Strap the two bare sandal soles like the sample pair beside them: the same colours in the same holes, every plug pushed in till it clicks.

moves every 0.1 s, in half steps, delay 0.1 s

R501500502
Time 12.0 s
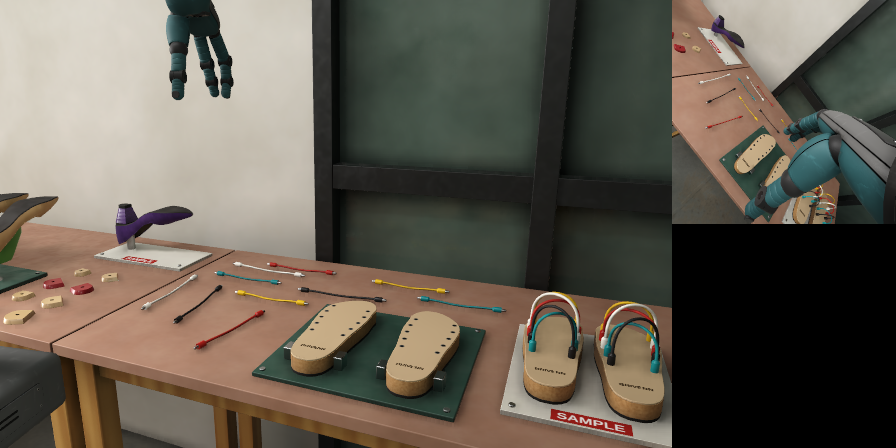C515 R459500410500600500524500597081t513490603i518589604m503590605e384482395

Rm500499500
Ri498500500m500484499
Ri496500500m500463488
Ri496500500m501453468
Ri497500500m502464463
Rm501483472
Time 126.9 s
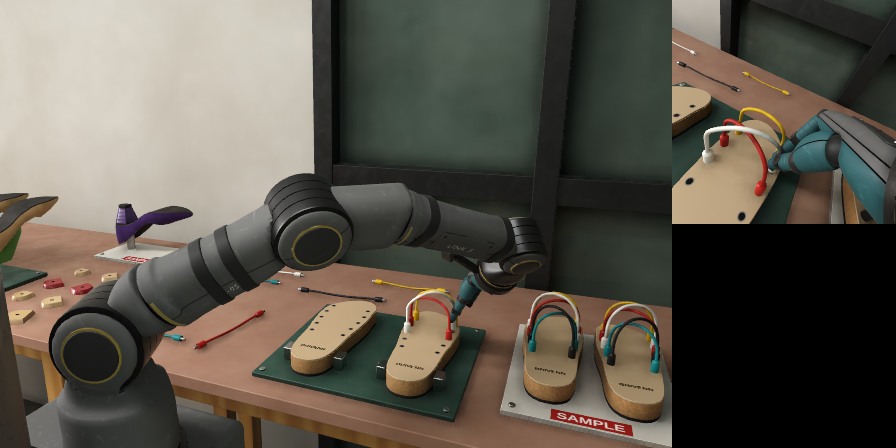C515 R547593461458589516536500593000t514536606i514545606m505538553e490536398

Rt500514495i503484494m500500502
Rt500510497i502487496m500499503
R500510500m500499504
R500514500t500512496i502486495
R500518500t500514496
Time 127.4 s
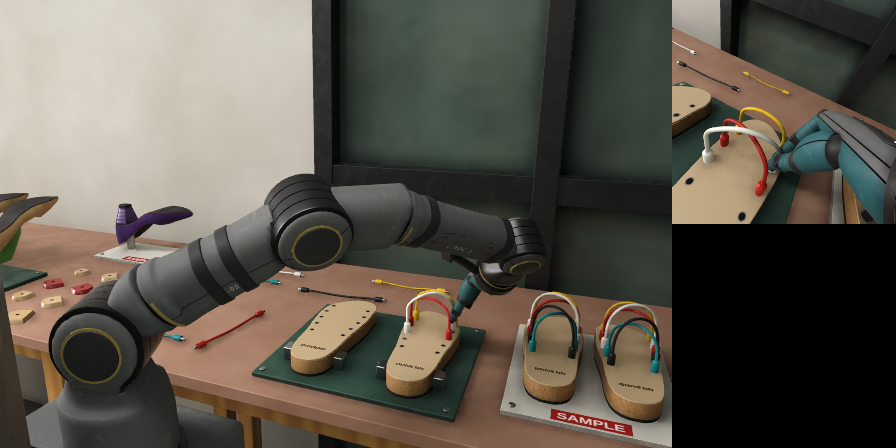C515 R547593461458589516536500593000t514535606i514545606m505537557e490536398

R500522500t500511496i502488496
R498524501m500500501
R498526501
R498522501
hold
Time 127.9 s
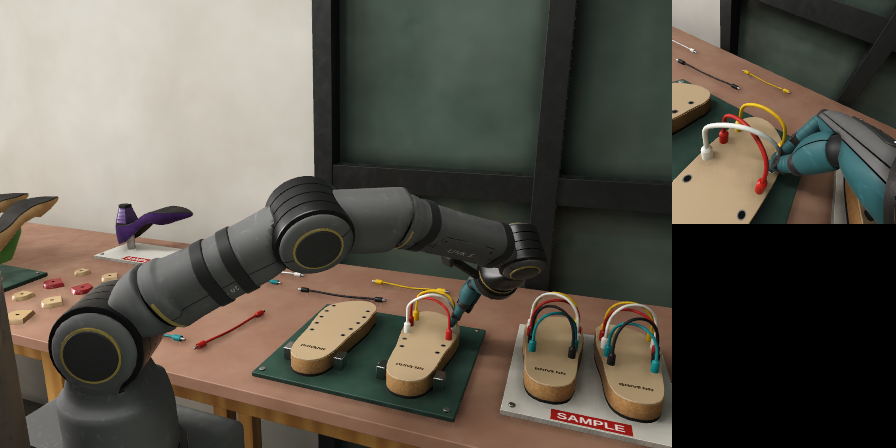C515 R547595461458589517536499593000t514534606i514544606m505537558e490537398

hold
R498510501t500511497i502491497m500500501
R498502501t499504499i500498499m500500502
R498500501t499496499i499505500m500500504
R500498500t499494499i499508500
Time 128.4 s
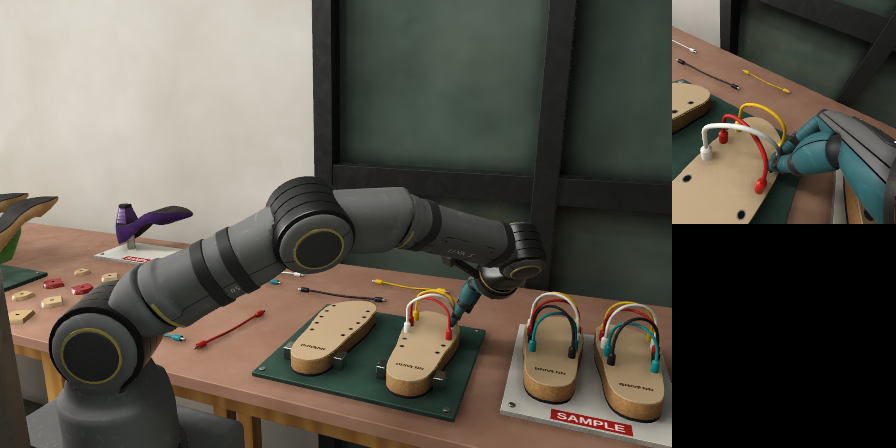C515 R547595461458589516536500593000t514533606i514544606m505536559e490537398

R506494498t499494498i499509499
R514488495i499507497
R521468492t500498499
R527450490i500501500
R526426491
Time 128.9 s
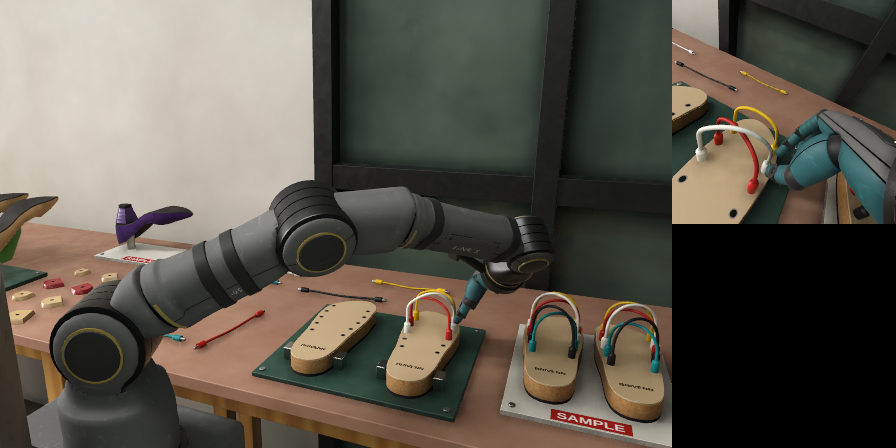C515 R550591460458589516536500593005t513527604i513553604m505537562e491538398

R520414493
R512418496i500499501
R508436497
R504464499
hold
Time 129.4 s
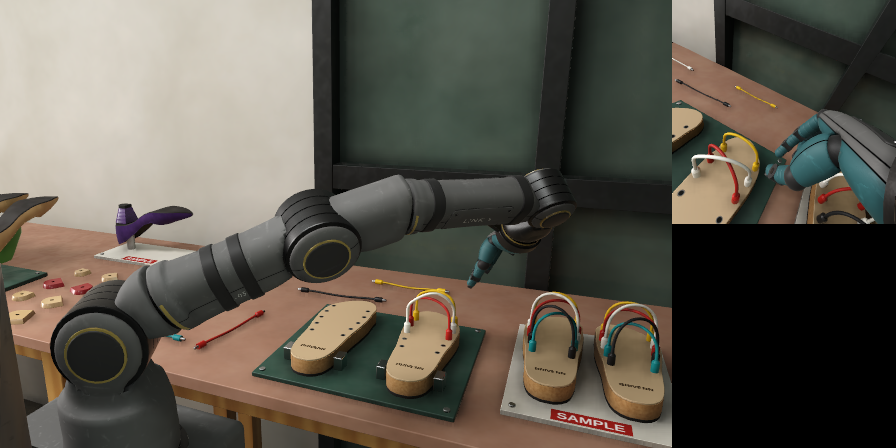C515 R554575458458589516536500593005t513527604i513552605m505537562e492541402

R500496500
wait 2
Rt500500501
Rt500496501i500505501
Rt500485503i499517502
Rt500472501i499529500
Rt500468498i500531497
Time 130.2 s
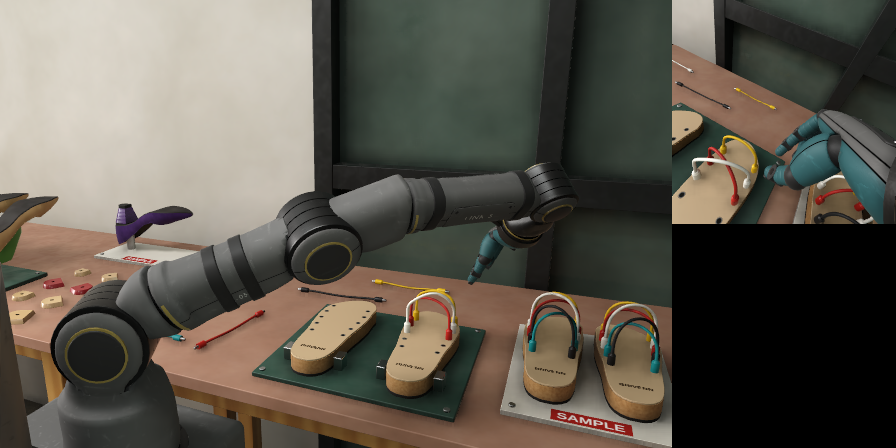C515 R554574458458589516536500593012t513523605i513558607m505537562e492542403

Rt500476496
hold
hold
hold
hold
